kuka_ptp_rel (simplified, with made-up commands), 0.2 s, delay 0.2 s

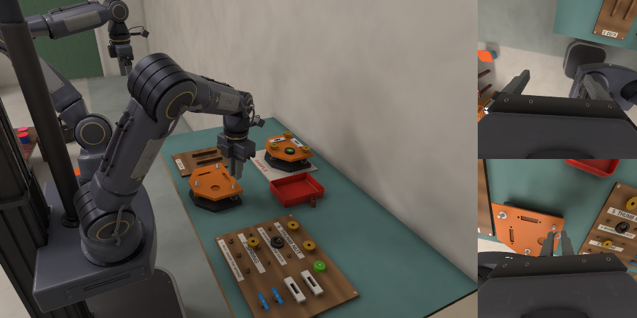R joints -9 26 17 102 -28 65 18, 424 -105 110, 0 0 -100, 36 -93 0, 14. L joints -3 -28 -12 104 -26 99 -7, 203 382 276, 0 0 -100, 10 -100 0, 110. Torso joints 430. Base. Camera 107 -821 663, 35 77 -54, 91 -40 2

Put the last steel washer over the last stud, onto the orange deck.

R: PTP_REL {A1 -0.05, A2 0.09, A3 0.00, A4 0.02, A5 -0.04, A6 -0.08, A7 0.10}
R: GRIP(10.4)
